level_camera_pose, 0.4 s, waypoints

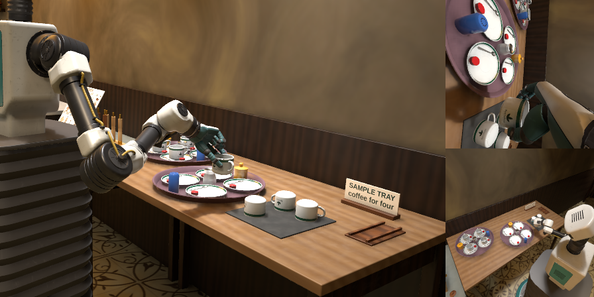R 14 368 1470, 69 71 -13, 19 0 98, 58, tips 14 10 124, 24 83 125, 6 83 125, -10 43 56, -22 42 51. Base. Camera 1320, 1 22 98, 100 -5 0
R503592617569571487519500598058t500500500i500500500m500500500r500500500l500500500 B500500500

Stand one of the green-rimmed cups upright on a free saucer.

R503592619569571487519500598043t500521497i499491500m500488498l501499501 B508543578
